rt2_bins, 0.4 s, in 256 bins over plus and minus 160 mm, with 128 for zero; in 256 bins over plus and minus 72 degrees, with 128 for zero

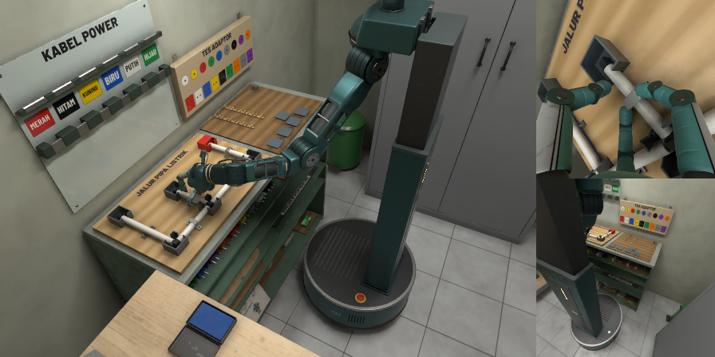R 496 473 905, 58 8 -81, -81 -11 -58, 34, tips 0 -30 152, 20 12 152, -20 11 152. Base. Camera -241 1107 1823, 40 -61 -68, -86 -50 -6

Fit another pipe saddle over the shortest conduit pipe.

0 128 128 127 128 128 128 222 128 128 128 132 130 129 123 130 129 128 128 128
